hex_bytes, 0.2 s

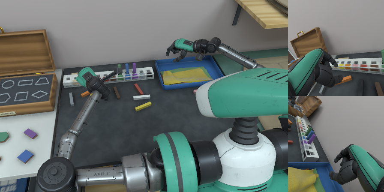R 145 689 949, -41 88 24, -77 -48 43, 17, tips 15 24 124, 15 69 126, 6 43 74, -10 40 66, -21 39 59. L -227 686 765, -8 86 51, 65 43 -63, 14, tips 15 -26 125, 15 -67 126, 6 -44 74, -10 -41 66, -22 -39 59. Base. Camera 1593, 1 72 70, 100 -1 0

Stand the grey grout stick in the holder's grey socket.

800800800800800800D3180080080080080080080080080080080080080080080073E7FF82982D80D638DA3800800800800800800800800800800800800800800800800800800
